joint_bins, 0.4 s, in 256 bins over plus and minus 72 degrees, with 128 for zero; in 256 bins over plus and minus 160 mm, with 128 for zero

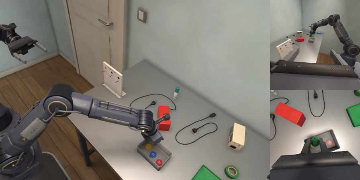R joints 6 41 -46 64 30 50 143, 592 -532 965, 41 -9 -91, -24 -97 -1, 30. L joints 13 -6 -2 118 61 78 66, 359 124 1177, 22 -95 -20, -97 -23 1, 110. Torso joints 487. Base. Camera 145 -773 1774, 52 47 -71, 72 -69 7

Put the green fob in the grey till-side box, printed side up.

144 139 131 107 131 139 127 0 128 128 128 128 128 128 128 255 128 128 128 128
